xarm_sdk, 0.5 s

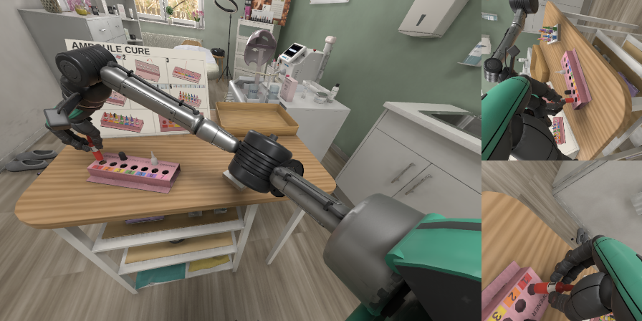R 653 87 912, 23 -15 -96, 40 91 -4, 8, tips 15 35 124, 23 59 125, 6 58 126, -10 43 56, -22 42 51. L 539 314 1008, 59 -21 -78, 32 95 -1, 61, tips 15 5 124, 15 -99 126, 6 -44 74, -10 -40 66, -21 -39 60. Base. Head -30 28. Camera 188 -45 1198, 63 -44 -65, -48 -87 12
right.set_servo_cartesian([653.1, 86.8, 912.3, -177.6, 15.8, 156.8])
right.set_gripper_position(75)
right.move_thumb(15.2, 34.7, 124.5)
right.move_index(23.4, 58.6, 125.3)
right.move_middle(6.2, 57.7, 126.0)
right.move_ring(-10.1, 42.5, 56.0)
right.move_little(-21.9, 41.6, 51.0)
left.set_servo_cartesian([539.4, 314.1, 1008.1, -179.4, 38.9, 161.7])
left.set_gripper_position(541)
left.move_thumb(15.2, 4.9, 124.4)
left.move_index(15.2, -98.7, 125.5)
left.move_middle(6.3, -43.8, 74.3)
left.move_ring(-10.0, -40.3, 65.7)
left.move_little(-21.1, -38.6, 59.5)
base.move(0.0, 0.0, 0.0)
head.move(-29.8, 28.1)

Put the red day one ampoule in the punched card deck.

right.set_servo_cartesian([653.8, 83.9, 905.6, -177.8, 15.8, 156.8])
right.set_gripper_position(0)
right.move_thumb(15.6, 46.5, 120.8)
right.move_index(22.4, 53.1, 123.6)
right.move_middle(6.4, 50.8, 122.9)
right.move_ring(-10.2, 42.8, 55.7)
right.move_little(-21.4, 41.8, 51.5)
left.set_servo_cartesian([539.6, 314.2, 1007.8, -179.4, 38.8, 161.7])
left.set_gripper_position(543)
left.move_thumb(15.2, 5.9, 124.2)
left.move_index(14.8, -98.8, 125.5)
left.move_middle(6.3, -43.5, 73.7)
left.move_ring(-10.1, -40.3, 65.7)
left.move_little(-20.7, -38.6, 59.7)
